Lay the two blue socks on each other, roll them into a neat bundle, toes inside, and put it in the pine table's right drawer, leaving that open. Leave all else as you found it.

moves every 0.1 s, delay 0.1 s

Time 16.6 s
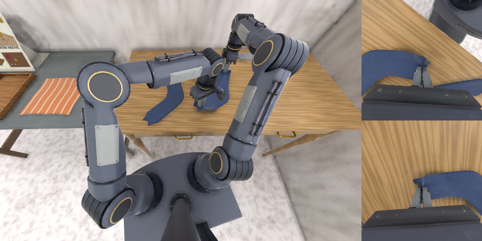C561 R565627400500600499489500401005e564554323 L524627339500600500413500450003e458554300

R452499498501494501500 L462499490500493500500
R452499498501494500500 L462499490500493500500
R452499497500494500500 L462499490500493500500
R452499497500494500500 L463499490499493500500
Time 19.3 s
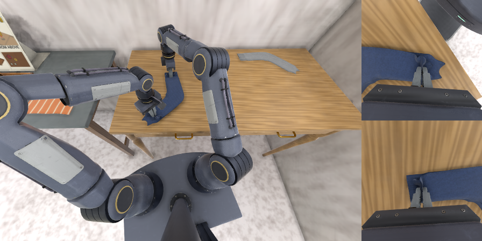C561 R487638402500600500518500402005e526567335 L467638331500600500431500427003e422543279

R501500499
hold
hold
R503500500500500500518 L502500497500500500519
R504501501500500500533 L503501495500500500537
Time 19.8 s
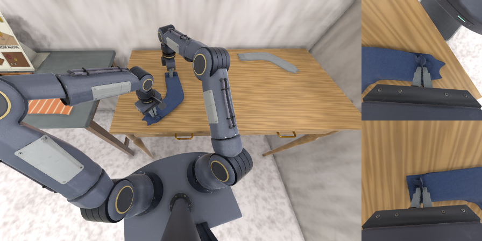C561 R487638402500600500518500402005e526567335 L468638331500600500431500427003e422543279

R503501503 L501500495
R501501506 L497500494
R499500507 L495500494
R499499506 L495499494
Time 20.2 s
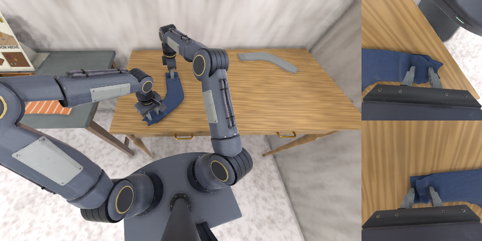C561 R488639405500600500518500402038e526569336 L467639329500600500431500428040e422543278

R499495503 L497497496
R500490501 L500494498
R500485500 L503491501
R502481499500500500506 L505491504500500500509
